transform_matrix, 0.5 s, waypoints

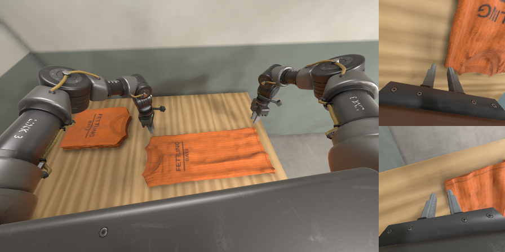R 539 -471 66, -18 1 -98, -98 9 18, 27. L 556 149 66, -17 1 -98, -98 9 18, 27. Base. Head -8 56. Camera 122 -10 707, 55 -8 -83, -14 -99 0
right matrix: -0.089 -0.980 -0.178 0.539 -0.996 0.089 0.007 -0.471 0.009 0.178 -0.984 0.066; gripper: 0.027
left matrix: -0.091 -0.980 -0.175 0.556 -0.996 0.090 0.012 0.149 0.004 0.175 -0.985 0.066; gripper: 0.027
base: 0.000 0.000 0.000
head: -0.141 0.979

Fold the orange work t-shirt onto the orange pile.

right matrix: -0.617 -0.779 -0.115 0.457 -0.786 0.616 0.045 -0.360 0.036 0.118 -0.992 0.073; gripper: 0.062
left matrix: -0.536 -0.836 -0.114 0.542 -0.843 0.536 0.035 0.091 0.032 0.115 -0.993 0.072; gripper: 0.060
head: -0.139 0.979
